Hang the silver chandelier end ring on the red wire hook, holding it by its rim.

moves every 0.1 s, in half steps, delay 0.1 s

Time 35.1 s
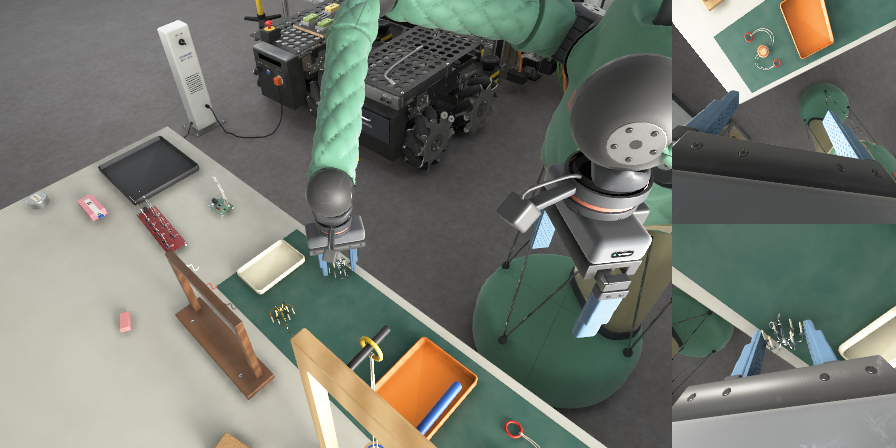C546 R488699409500600500403500478050e515599525 L555615332500600500492500600110e675585299

R516474484500462500500
R514474486500464500500
R513474484498462501500
R514476486498462501500
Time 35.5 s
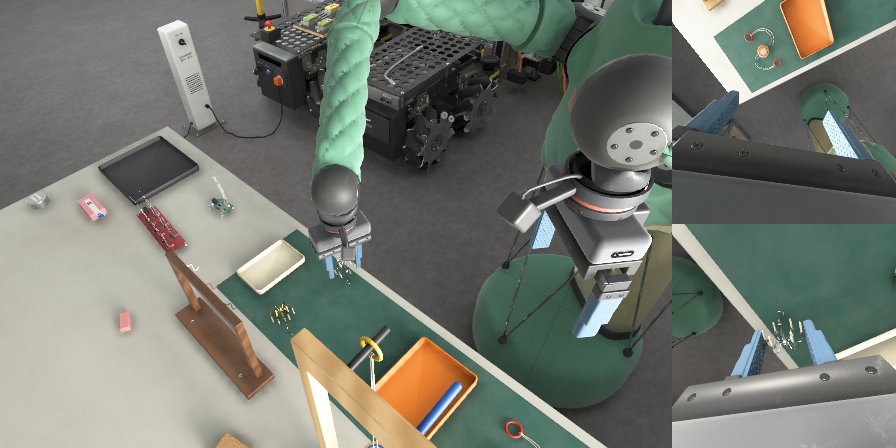C546 R491695405500600500412500452050e515600524 L555615332500600500492500600110e675585299

R511480488500462500500e499512480
R502494499500470500500e499512486
R489512512500480500500
R482524522500490500500
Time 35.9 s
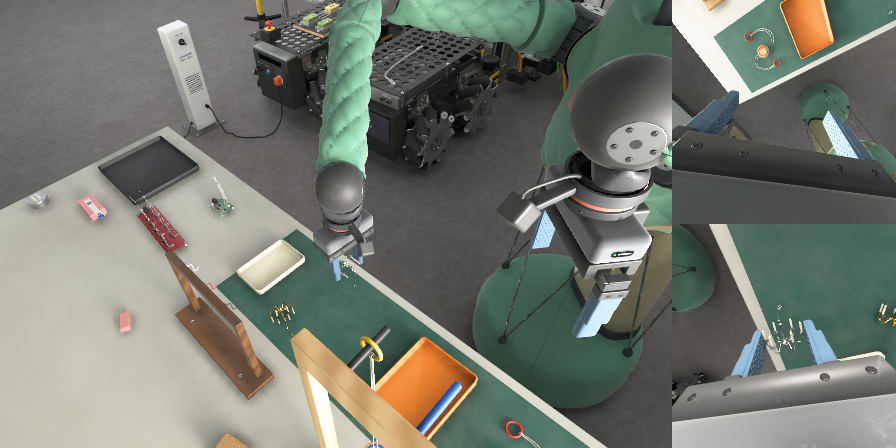C546 R492693404500600500427500432050e514601524 L555615332500600500492500600110e674585299

R479526525
R479522525
R478518526
R478508526
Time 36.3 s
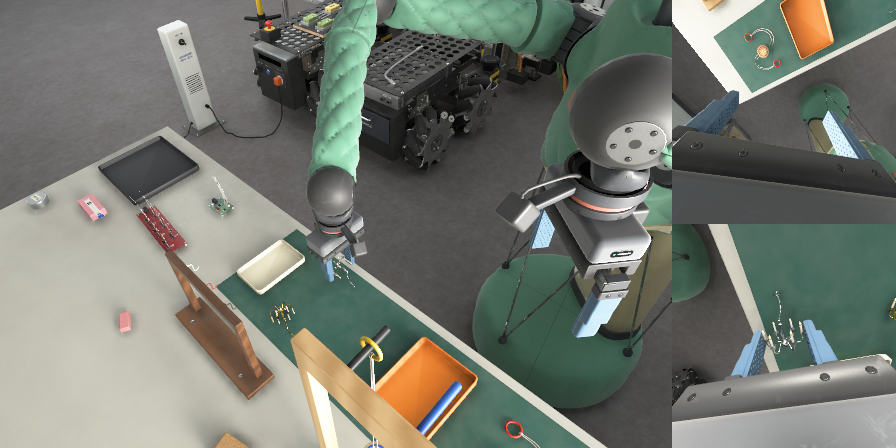C546 R487699409500600500429500430050e513605528 L555615332500600500492500600110e675585299

R476500528
R475498529
R476500528
R479502525
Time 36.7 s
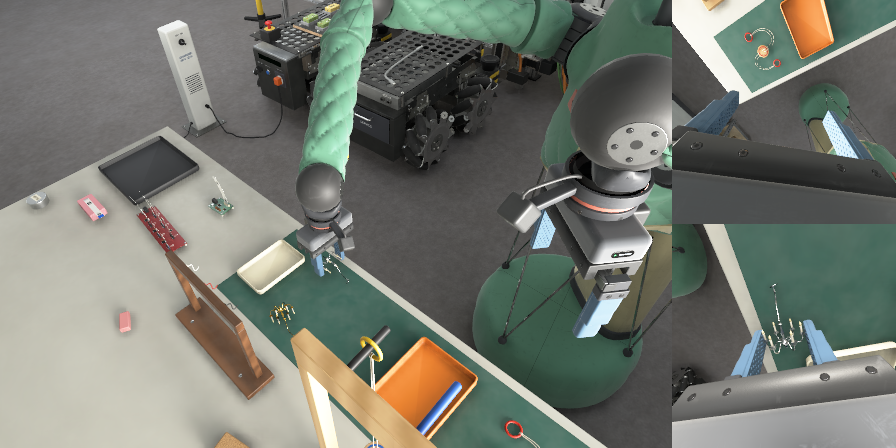C546 R481700414500600500429500430050e512606532 L555615332500600500492500600110e675585299

R481502524500500500519
R490500516
hold
R503498500
